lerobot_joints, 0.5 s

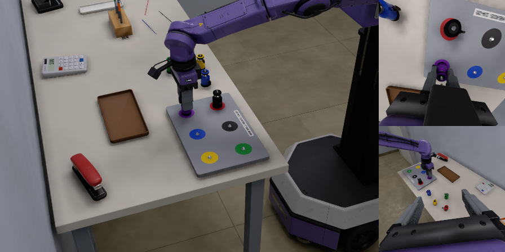R joints 125 76 70 127 86 47 -18, 509 -160 310, 58 59 -55, 79 -59 19, 94. L joints 98 1 30 33 -8 -83 -140, 676 168 53, 0 0 -100, -1 100 0, 27. Torso joints 770. Camera 982 1301 946, -20 -74 -64, -95 30 -5
{"right_j1.pos": 125.0, "right_j2.pos": 76.2, "right_j3.pos": 69.9, "right_j4.pos": 127.2, "right_j5.pos": 86.4, "right_j6.pos": 46.7, "right_j7.pos": -18.3, "right_grip.pos": 100, "left_j1.pos": 98.4, "left_j2.pos": 1.4, "left_j3.pos": 29.8, "left_j4.pos": 32.8, "left_j5.pos": -7.9, "left_j6.pos": -82.9, "left_j7.pos": -140.2, "left_grip.pos": 29, "t1.pos": 769.6}

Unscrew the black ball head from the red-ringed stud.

{"right_j1.pos": 125.0, "right_j2.pos": 76.2, "right_j3.pos": 69.8, "right_j4.pos": 127.2, "right_j5.pos": 86.4, "right_j6.pos": 46.7, "right_j7.pos": -18.3, "right_grip.pos": 100, "left_j1.pos": 98.8, "left_j2.pos": 1.4, "left_j3.pos": 30.0, "left_j4.pos": 32.9, "left_j5.pos": -7.8, "left_j6.pos": -83.4, "left_j7.pos": -140.3, "left_grip.pos": 60, "t1.pos": 769.6}
